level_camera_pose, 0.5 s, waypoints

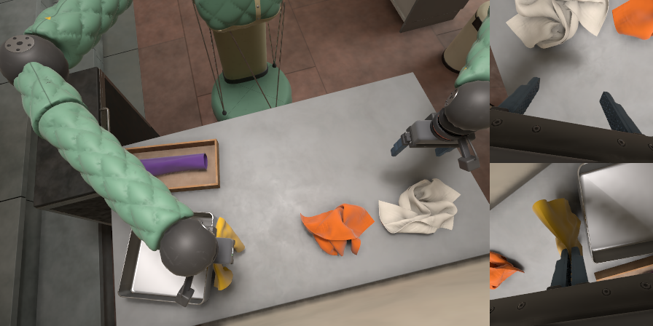R -135 645 25, 0 100 0, -100 0 7, 3. L 369 662 264, 0 100 0, -100 0 4, 96. Base. Camera 830, -9 93 35, 99 10 0
R466661256500600500400500507003 L592666316500600500400500504096 B500500500

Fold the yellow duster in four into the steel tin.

R451668254500600500400500507005
